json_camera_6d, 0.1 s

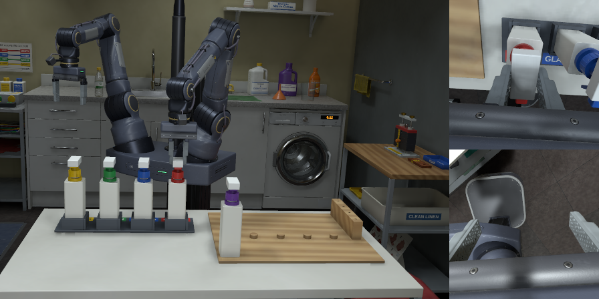R -565 -181 1959, -5 97 22, -91 -13 39, 110. L -146 34 1677, -5 98 21, -99 -3 -10, 30. Base. Camera 635, 5 -97 -22
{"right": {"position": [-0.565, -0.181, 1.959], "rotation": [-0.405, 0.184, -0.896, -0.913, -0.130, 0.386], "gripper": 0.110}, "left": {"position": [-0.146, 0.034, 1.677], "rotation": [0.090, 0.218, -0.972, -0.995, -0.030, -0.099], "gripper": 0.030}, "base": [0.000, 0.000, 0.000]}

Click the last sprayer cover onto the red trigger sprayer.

{"right": {"position": [-0.565, -0.181, 1.959], "rotation": [-0.405, 0.184, -0.896, -0.913, -0.130, 0.386], "gripper": 0.110}, "left": {"position": [-0.146, 0.040, 1.678], "rotation": [0.090, 0.219, -0.972, -0.995, -0.030, -0.099], "gripper": 0.000}, "base": [0.000, 0.000, 0.000]}
